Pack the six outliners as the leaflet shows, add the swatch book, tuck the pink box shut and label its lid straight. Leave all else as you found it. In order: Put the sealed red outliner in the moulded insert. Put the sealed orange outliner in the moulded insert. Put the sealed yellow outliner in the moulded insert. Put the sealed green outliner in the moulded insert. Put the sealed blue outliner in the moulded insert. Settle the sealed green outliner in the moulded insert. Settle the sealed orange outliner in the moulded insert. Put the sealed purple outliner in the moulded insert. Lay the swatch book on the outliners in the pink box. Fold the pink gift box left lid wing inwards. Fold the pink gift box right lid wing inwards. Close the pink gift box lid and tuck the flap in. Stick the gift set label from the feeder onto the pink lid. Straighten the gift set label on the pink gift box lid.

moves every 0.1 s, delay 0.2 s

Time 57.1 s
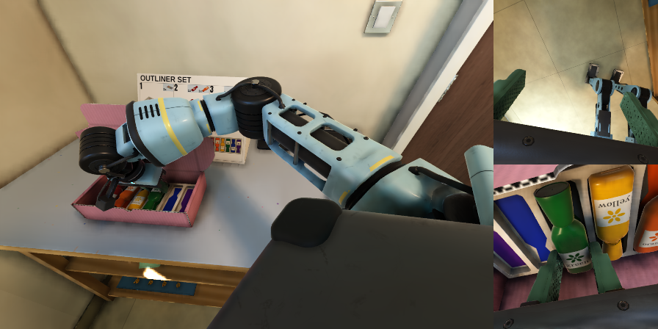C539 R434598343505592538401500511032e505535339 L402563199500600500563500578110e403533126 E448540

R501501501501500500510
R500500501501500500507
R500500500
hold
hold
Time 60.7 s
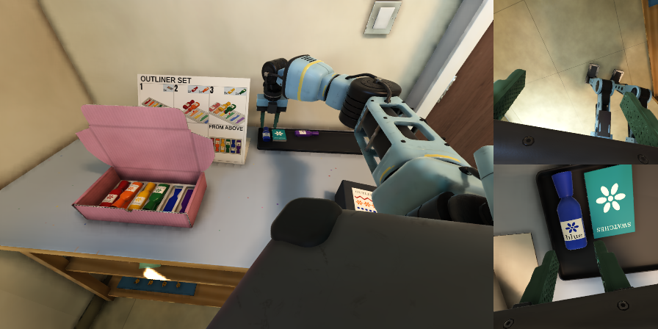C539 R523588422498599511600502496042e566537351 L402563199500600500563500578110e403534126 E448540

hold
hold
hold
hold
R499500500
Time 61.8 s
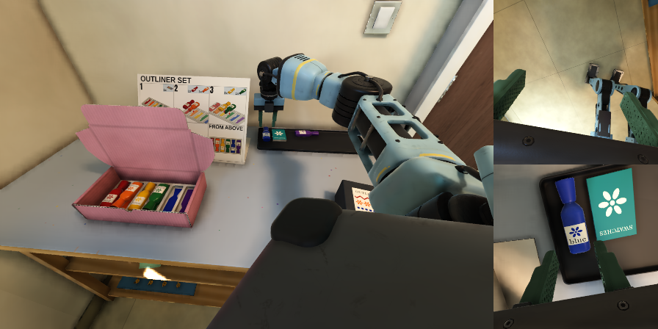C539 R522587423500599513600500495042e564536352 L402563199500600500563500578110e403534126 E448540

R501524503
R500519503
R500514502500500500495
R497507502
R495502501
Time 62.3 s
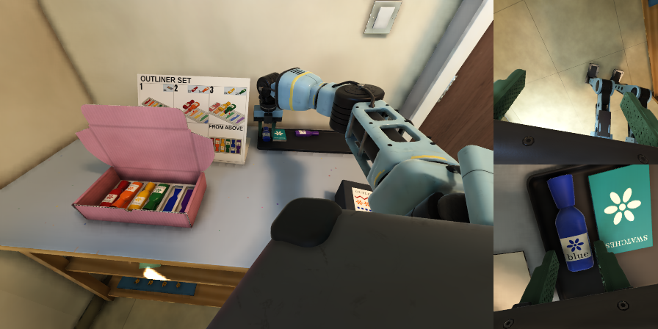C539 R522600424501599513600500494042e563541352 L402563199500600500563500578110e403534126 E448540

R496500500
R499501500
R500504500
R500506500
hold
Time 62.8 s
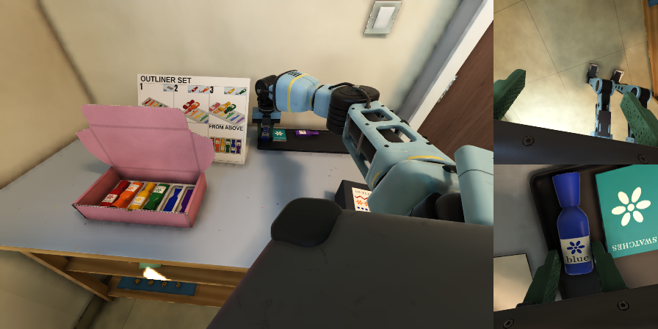C539 R520601424501599513600500494037e561542352 L402563199500600500563500578110e403534126 E448540

hold
R501505500499500499490
hold
hold
hold
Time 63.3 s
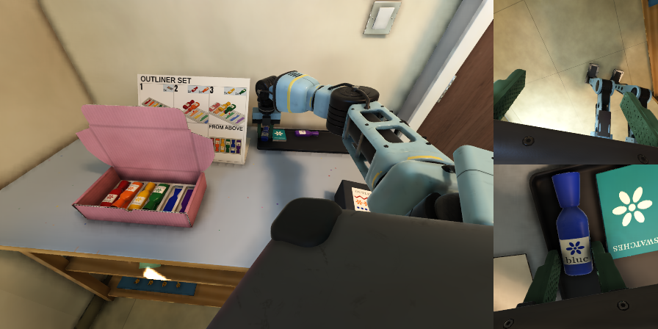C539 R520601424500599512600501494033e561542353 L402563199500600500563500578110e402534126 E448540

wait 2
R502491499
R504478497500500500500
R513468491498498505500
R526467483496495511500
R540472476495492517500
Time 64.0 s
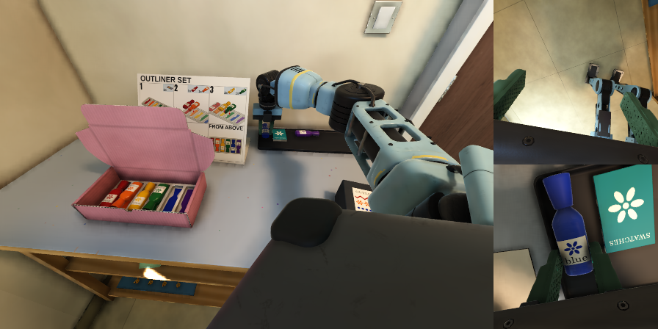C539 R521595423499599512600501494032e563540352 L402563199500600500563500578110e403534126 E448540

R549479471494490521500
R553485467494490523500
R551488464494489523500
R542489458495490520500e550514463 Le499500500
R528489452497491517500e544517461
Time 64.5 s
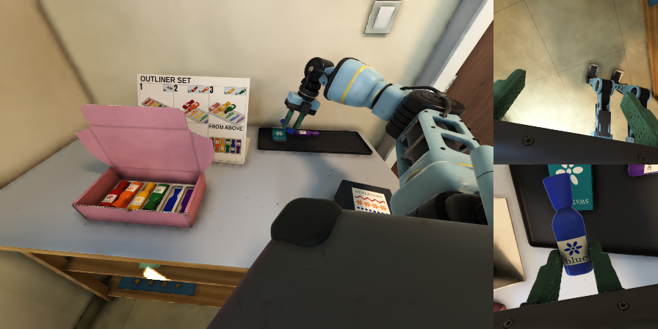C539 R545584408465594501593535509032e594541341 L402563199500600500563500578110e402534126 E448540

R507490446498493511500e536516463
R489491442498495504500e527513468
R473492444499497498500
R463494448500499495500
R457495452500500492500e500496501
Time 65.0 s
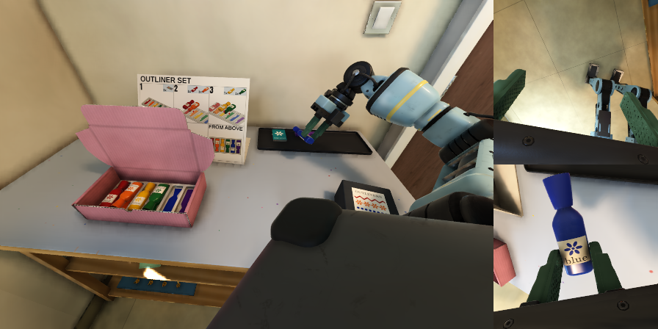C539 R550579380447585492583553518032e616549322 L402563199500600500563500578110e402534126 E448540

R454496454500501490500e490495513
R452496456501501489500e482491523
R451496458501501489500e474487530
R450498459501502488500e463486537
R449498461502503488500
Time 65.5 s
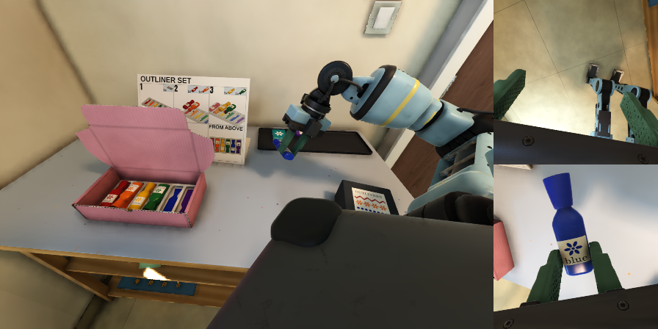C539 R527576355463593494591537518032e614547324 L402563199500600500563500578110e402534126 E448540

R448498463502503489500
R447498464502503489500
R446500466503504489500
R444501467503504490500e416481524
R442502471504505491500e413479513
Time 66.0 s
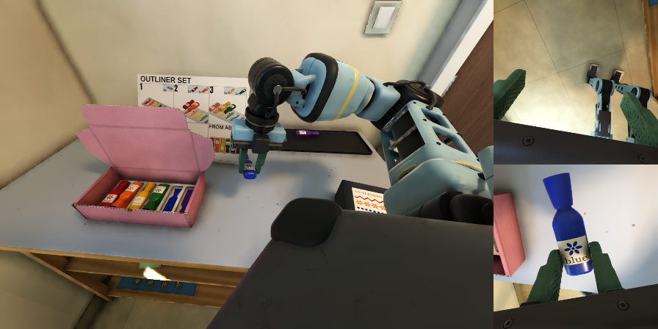C539 R499575335485599499598515514032e585538345 L402563199500600500563500578110e402534126 E448540

R441504476505506492500
R440507485506507494500
R439510494507508496500
R441513504509508499500
R445514510509508501500
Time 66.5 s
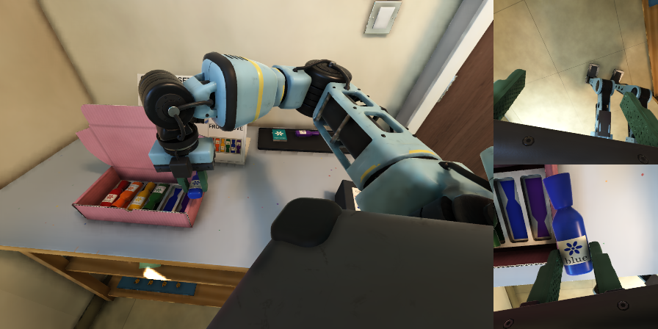C539 R467577323501600509600498503032e539529351 L402563199500600500563500578110e403534126 E448540

R458511510507507502500
R472508508505505502500
R486504505e490499495
Re497497498
hold
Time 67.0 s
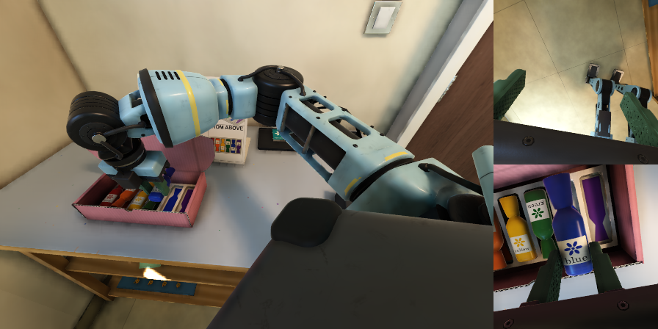C539 R444583327503598520599499490032e514530344 L402563199500600500563500578110e403534126 E448540

hold
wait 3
R501500501
hold
R501500500
hold
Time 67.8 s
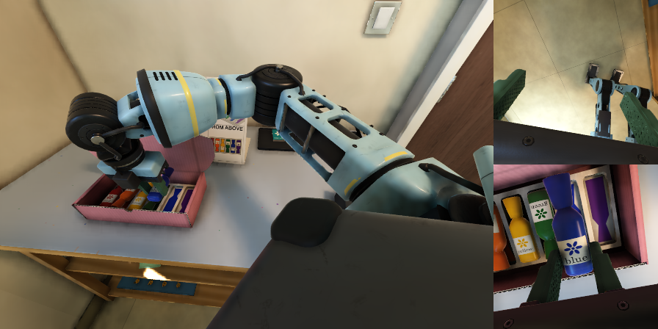C539 R444583328502598521599500490032e514530343 L402563199500600500563500578110e403534126 E448540

hold
R500513502
R500527504
R501531504
R501526503
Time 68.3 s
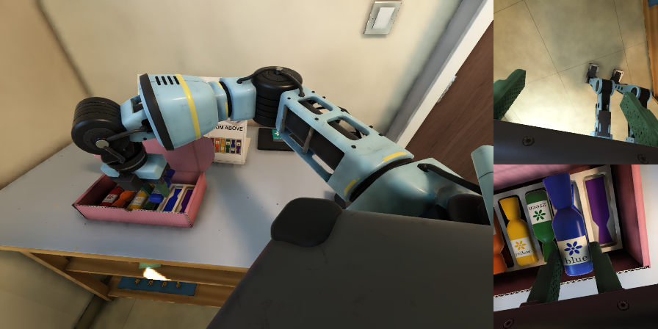C539 R444587328503598521599499490032e514531344 L402563199500600500563500578110e402534126 E448540

R501521502
R500516501500499500500
R499509500
R500503498
hold
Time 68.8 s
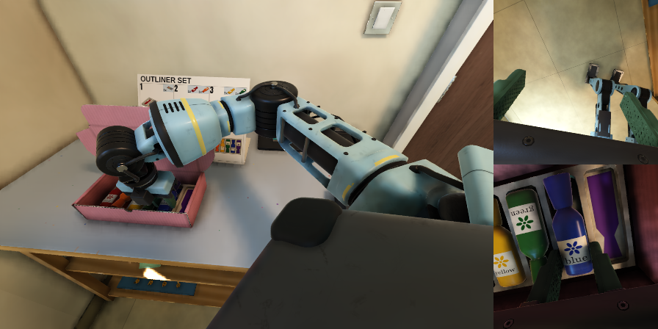C539 R444599330502598520600499490032e514538344 L402563199500600500563500578110e403534126 E448540

R500499500500500500510
R500500500500500500507
R500500500
hold
hold
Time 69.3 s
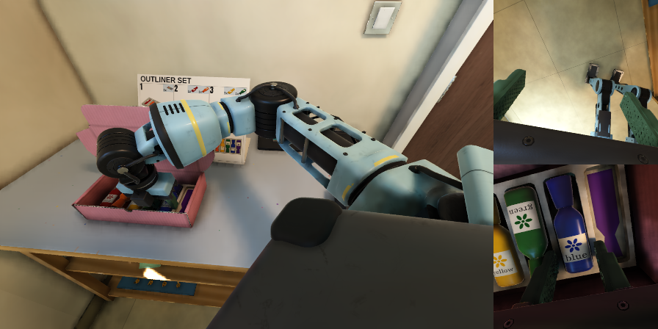C539 R444599329502598521600500491042e514538344 L402563199500600500563500578110e403534126 E448540

hold
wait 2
R500489499
R498478498500500500493
R489476497
R481482496500500500495
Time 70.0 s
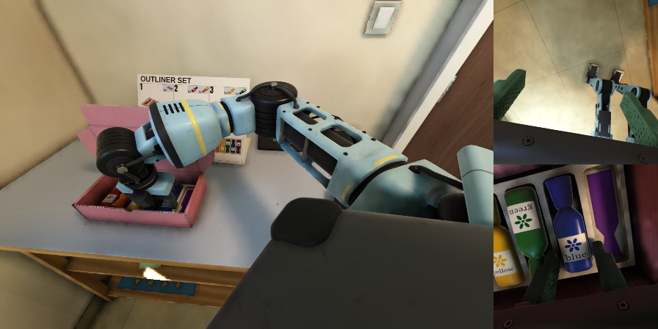C539 R444597329502598521600499491039e514537344 L402563199500600500563500578110e403534126 E448540

R476495497
R476508499
R485516501
R495517502
R499515502e500503500
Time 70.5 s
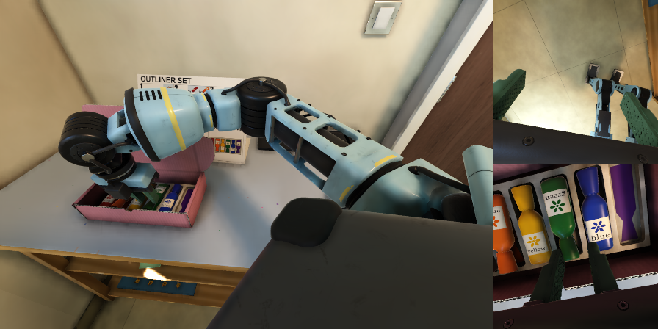C539 R435592328502598520600500491028e506535340 L402563199500600500563500578110e403534126 E448540

R500513501
R500508500
hold
hold
R500500500500500500490
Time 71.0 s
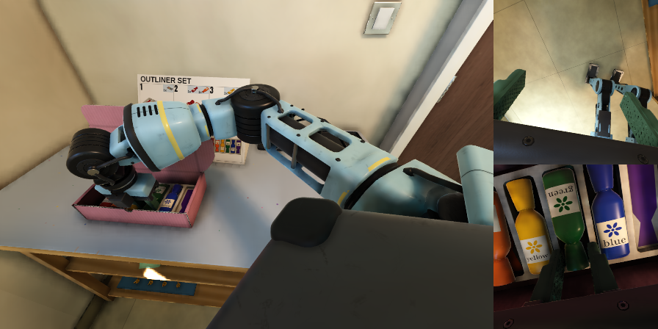C539 R433599329502598521600500491028e505538339 L402564199500600500563500578110e403534126 E448540

hold
R500500500
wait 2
R500499501
R500499503
R500499503
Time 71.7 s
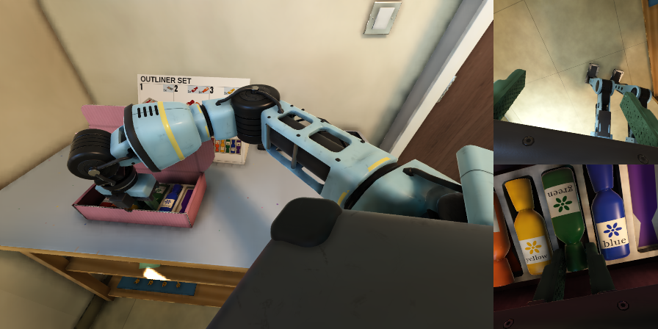C539 R433599329502598521600500491024e505538339 L402564199500600500563500578110e402534126 E448540

R500501503
hold
R501500501501500500510
R500500500500500500504
R500500500500500500500
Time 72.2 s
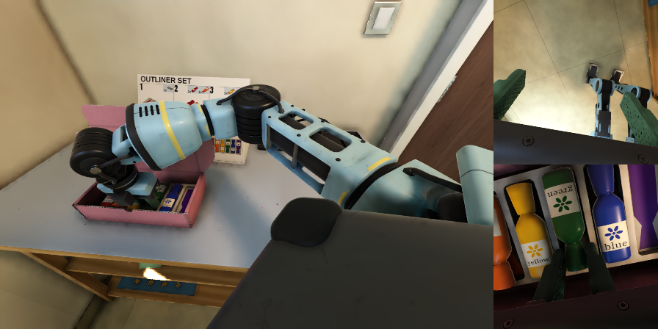C539 R433599330502598521600500491024e505538339 L402564199500600500563500578110e403534126 E448540

hold
hold
hold
R500488499
R498477498
R488476498
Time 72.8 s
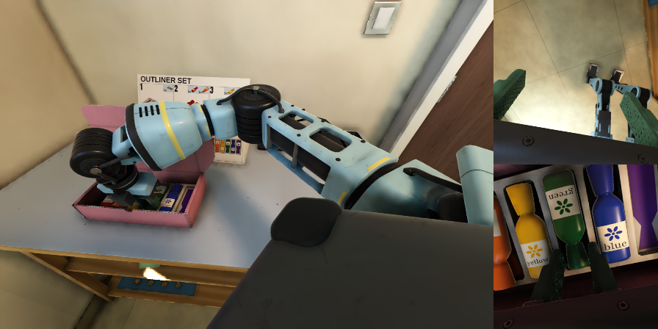C539 R433599330502598521600500491028e505538339 L402564199500600500563500578110e402534126 E448540

R476483499
R467491500
R463498501
R464505502
R469511502
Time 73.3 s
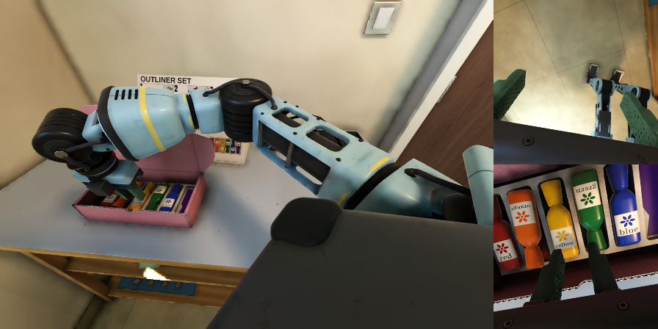C539 R424589329502598521600500491028e498534334 L402564199500600500563500578110e402534126 E448540

R481515502
R493517502
R499517503
R500515502
R500509501
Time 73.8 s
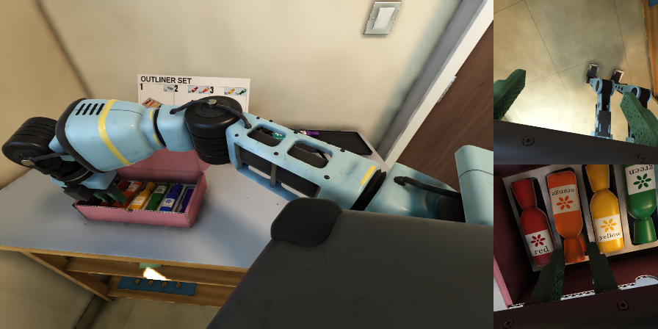C539 R411595330503598521600499491028e486539323 L402564199500600500563500578110e403534126 E448540

hold
hold
R500500500500500500490
hold
hold
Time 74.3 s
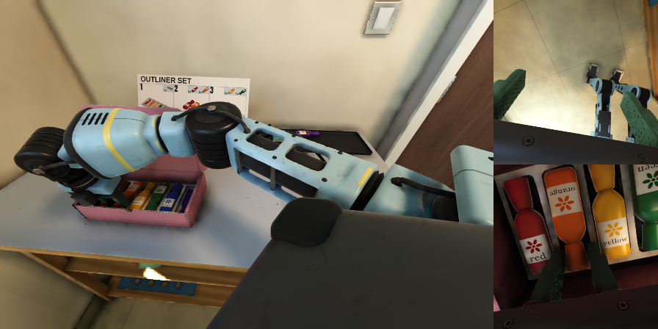C539 R411599331502598521600500491028e486541323 L402564199500600500563500578110e402534126 E448540

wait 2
R500500501
R501499503
R501500504
R501500503
hold
